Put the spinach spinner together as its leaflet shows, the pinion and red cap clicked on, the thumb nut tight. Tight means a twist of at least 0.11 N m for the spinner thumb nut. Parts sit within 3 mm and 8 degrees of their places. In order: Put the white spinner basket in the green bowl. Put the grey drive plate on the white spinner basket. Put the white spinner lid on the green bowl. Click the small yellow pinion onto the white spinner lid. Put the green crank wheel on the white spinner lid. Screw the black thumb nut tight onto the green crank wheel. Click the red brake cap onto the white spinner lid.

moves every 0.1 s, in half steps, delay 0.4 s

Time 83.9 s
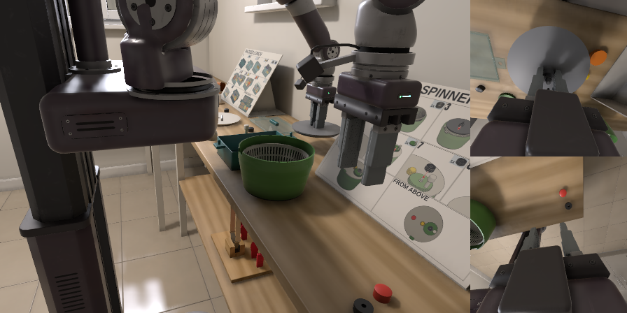C523 R542548343500600500527500404045e511428349 L566572485501600500532500405023e518469470

L436478404
L436484404
L436490402498502501500
L435492400496504502500
L436496402
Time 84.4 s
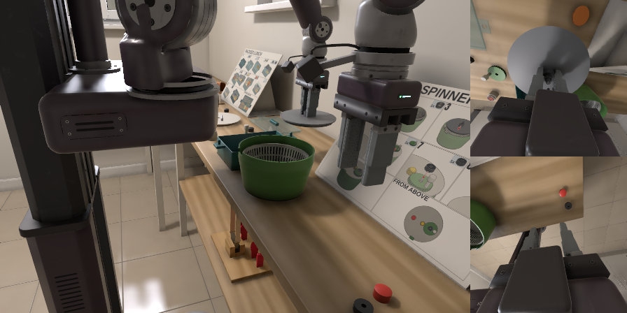C523 R542548343500600500527500404045e511429349 L552559463501600501530501405023e509449457

L439500405498502501500
L447502417498502501500
L452504429
L465504448498502501500
L475504465
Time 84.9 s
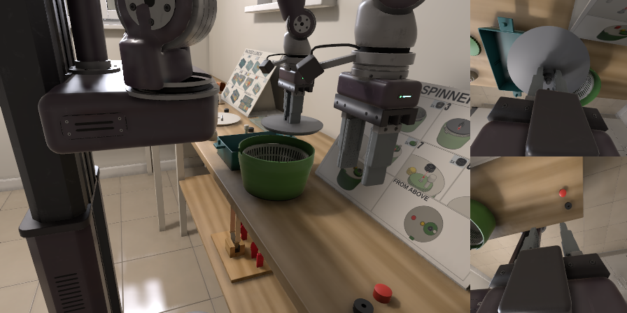C523 R542548343500600500527500404045e511429349 L535557438500600501528501404023e501440442

L485502482
hold
hold
L498498501
L497498499
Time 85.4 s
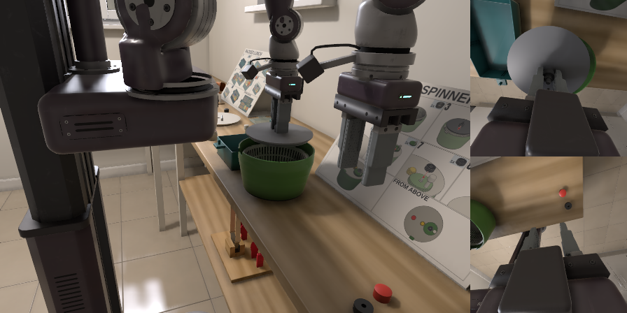C523 R542548343500600500527500404045e511429349 L526559423500600501527501404023e496439432

L494500492
L492504482
L491512471
L491522467
L494530477
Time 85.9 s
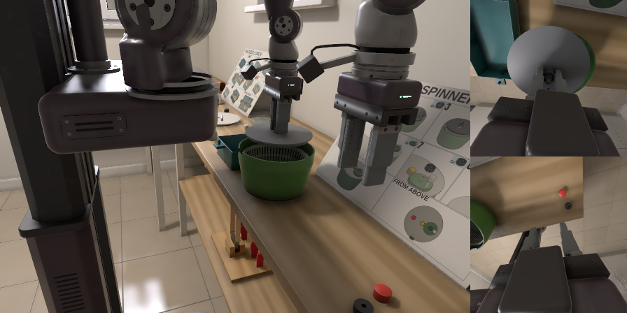C523 R542548343500600500527500404045e511429349 L526559422500600500527500404023e496439432

L496534491
L498528501497500499500
L497520503
L496514502
L496512502
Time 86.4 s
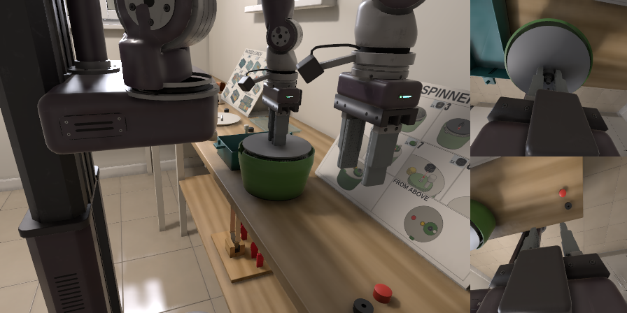C523 R542548343500600500527500404045e511429349 L524565416500600501527501404023e498442426

L498508501
hold
hold
L498500501500500500515
hold
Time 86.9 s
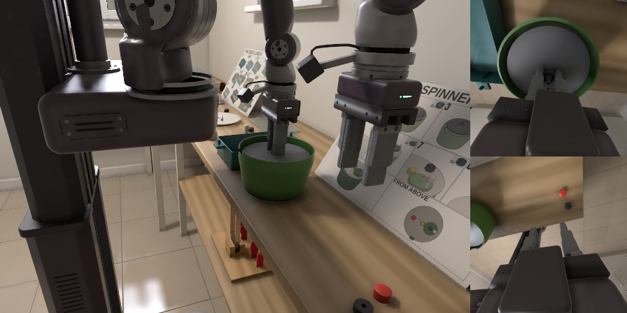C523 R542548343500600500527500404045e511429349 L524570416500600500527500404023e501447425

hold
L496498502
hold
hold
hold
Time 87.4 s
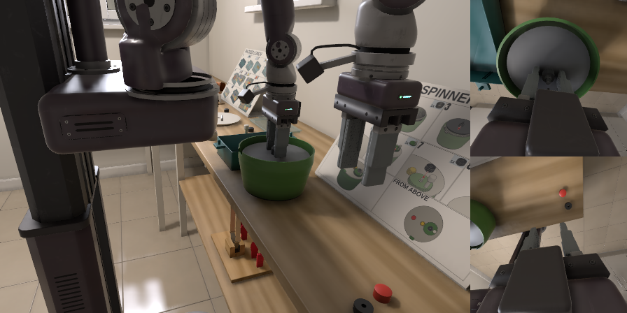C523 R542548343500600500527500404045e511429349 L524570416500600500527500404038e502447425

hold
L499486503
L498470505499498498497
L492452512
R496498502 L487444526500496500500
L483450554501496502500
L478462582501494502500
L473482600500494500500
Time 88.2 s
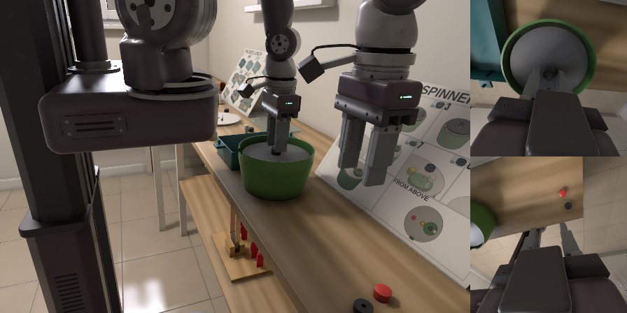C523 R543548343500600500527500404045e511429349 L524566417500600500528500404035e500445426

L469498606500494500500
L468506607503494501500
L468510607
L466514608503496501500
Re498500501 L467514610503494501500e505506573
